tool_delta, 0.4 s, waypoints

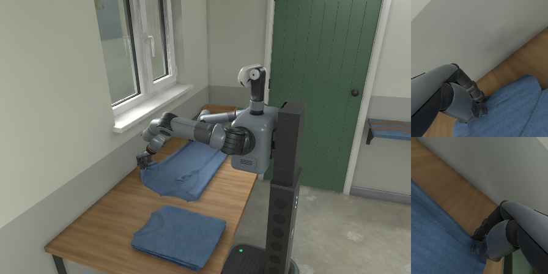R -132 871 1898, -3 100 1, -94 -3 35, 0, tips 16 36 124, 24 50 125, 6 52 126, -13 47 121. L -383 852 1481, -3 100 0, 93 3 -35, 0, tips 15 -38 124, 24 -52 125, 6 -51 126, -13 -47 121. Base. Camera 895, -1 41 91, 100 3 0

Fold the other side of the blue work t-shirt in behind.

R499491486492500500500t505536483i498479489m500487492r500500500 L500531460506500500500t506465483i498522489m500512493r500500500 B500500500
